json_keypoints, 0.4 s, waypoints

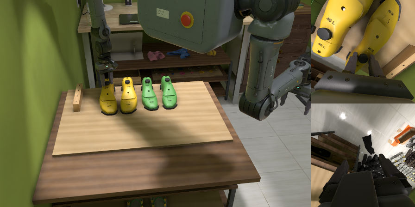R 424 -277 161, 0 0 -100, 0 -100 0, 94. L 69 583 104, -1 0 -100, -97 24 0, 35. Base. Camera -768 -568 892, 61 57 -55, 68 -73 -1
{"right": {"points": [424.5, -276.8, 281.4, 424.5, -219.8, 161.4, 424.5, -333.8, 161.4]}, "left": {"points": [69.9, 583.4, 224.4, 42.4, 589.6, 104.6, 96.1, 576.4, 104.3]}, "base": [0.0, 0.0, 0.000]}

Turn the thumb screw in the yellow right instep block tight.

{"left": {"points": [69.9, 583.6, 224.5, 59.4, 585.7, 104.6, 79.1, 580.8, 104.5]}, "base": [0.0, -0.1, 0.000]}
